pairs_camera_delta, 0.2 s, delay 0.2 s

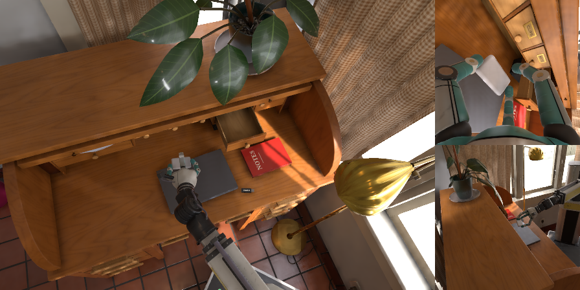R -137 57 1135, -18 -62 77, 85 -49 -20, 61, tips 0 -55 146, 16 9 149, -35 24 148. Camera 1254, 6 -43 -90

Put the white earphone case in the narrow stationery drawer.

position x=+79 y=-55 z=+22 rotation rx=+2.4 ry=-3.5 rz=-5.6 grip=-15 thumb thumb_x=+0 thumb_y=+9 thumb_z=-1 index index_x=+0 index_y=+0 index_z=+0 middle middle_x=+8 middle_y=-12 middle_z=-2
